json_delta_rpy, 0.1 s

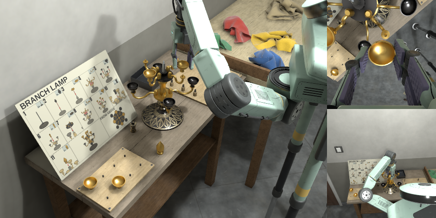R 581 -40 298, 1 -1 -100, -90 -44 0, 42. Base. Camera 405 1016 981, 17 -75 -64, -97 -24 2

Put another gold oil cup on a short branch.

{"arm": {"position": {"x": -1.6, "y": -1.9, "z": -1.6}, "rotation": {"roll": 0.0, "pitch": -0.1, "yaw": -0.7}, "grip": 0.27}}
